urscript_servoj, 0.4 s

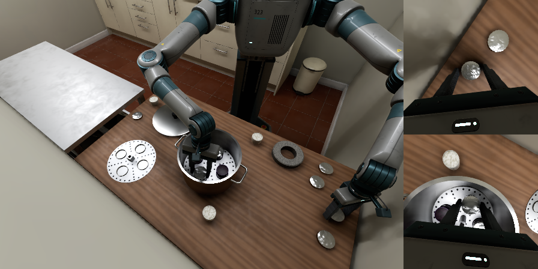R joints 77 34 -87 83 -109 79 -120, 727 -230 881, 17 -3 -98, -18 -98 0, 57. L joints 86 28 -117 58 94 -57 52, 794 314 815, 17 6 -98, 33 -94 0, 74. Torso joints 743. Base. Camera 1054 -147 1586, -59 -12 -80, -16 99 -4
servoj([1.3435, 0.5967, -1.5141, 1.4469, -1.9041, 1.3866, -2.0881]) # right
rq_move(142) # right
servoj([1.4996, 0.4842, -2.0417, 1.0051, 1.6474, -0.9936, 0.8996]) # left
rq_move(108) # left
set_torso([0.743])
set_base([0.000, 0.000, 0.0000])

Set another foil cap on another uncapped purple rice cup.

servoj([1.3329, 0.5950, -1.5181, 1.4421, -1.9126, 1.3741, -2.0882]) # right
rq_move(146) # right
servoj([1.4994, 0.4830, -2.0411, 1.0025, 1.6485, -0.9951, 0.8980]) # left
set_base([0.000, 0.000, 0.0001])
